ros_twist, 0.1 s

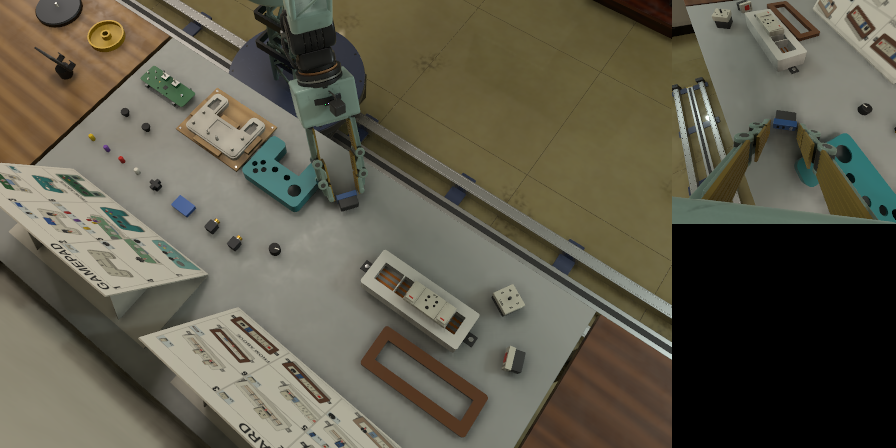R 574 -467 30, 47 -34 -82, -58 -82 0, 54. Base. Camera 925 -902 1124, -26 30 -92, 80 60 -3

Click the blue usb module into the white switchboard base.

twist: {linear: {x: 0.000, y: 0.000, z: 0.000}, angular: {x: 0.00, y: 0.00, z: 0.00}}
gripper: {position: 0.035}
cmd_vel: {linear: {x: 0.000, y: 0.000}, angular: {z: 0.00}}
